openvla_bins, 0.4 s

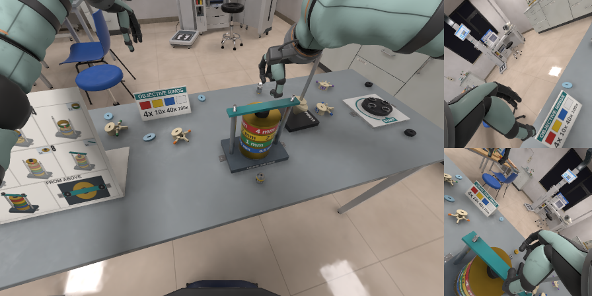R 108 -139 405, -1 62 79, -25 -76 60, 24, tips 13 14 91, 14 64 91, 5 37 60. L -249 -301 486, 1 62 79, 0 79 -62, 48, tips 13 -9 105, 18 -70 105, 3 -70 106. Base. Head 0 36. Camera 477, 0 -62 -79

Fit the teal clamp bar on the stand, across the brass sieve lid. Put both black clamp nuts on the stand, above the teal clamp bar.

128 113 109 128 128 128 76 128 128 128 128 128 128 128 128 129 128 128 128 128 128 128 153 128 128 128 128 128 128 128 128 128 128 128 128 128 128
